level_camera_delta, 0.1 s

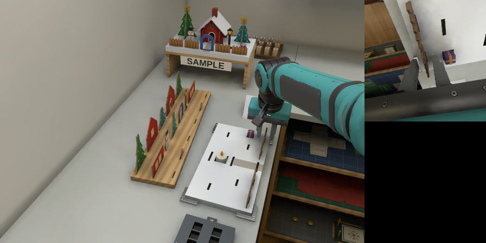R 240 635 777, 6 98 16, -94 0 35, 26. Camera 1497, -1 60 80, 100 1 0

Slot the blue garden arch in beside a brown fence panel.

R500478501500500500500
